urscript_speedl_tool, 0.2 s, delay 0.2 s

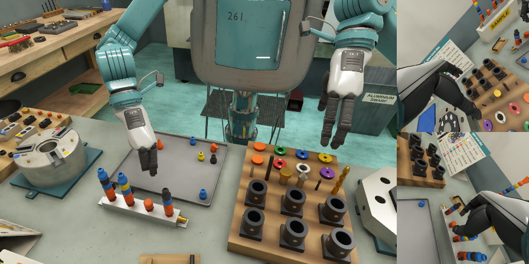R -118 387 364, 0 100 0, 37 0 -93, 18, tips 15 24 124, 16 70 125, 6 44 73. L 244 285 373, 0 100 0, 28 0 96, 96, tips 15 12 123, 21 -106 124, 4 -106 125. Base. Camera 533, -2 63 77, 100 2 0

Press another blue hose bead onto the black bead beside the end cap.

speedl(in_tool([0.199, 0.052, 0.144, -0.02, 0.03, 0.23]), a=5) # right
rq_move(207) # right
set_thumb([0.000, 0.000, 0.000]) # right
set_index([0.000, 0.000, 0.000]) # right
set_middle([0.000, 0.000, 0.000]) # right
speedl(in_tool([0.000, 0.000, 0.000, 0.00, 0.00, 0.00]), a=5) # left
rq_move(0) # left
set_thumb([0.000, 0.000, 0.000]) # left
set_index([0.000, 0.000, 0.000]) # left
set_middle([0.000, 0.000, 0.000]) # left
set_base([0.000, 0.000, 0.00])
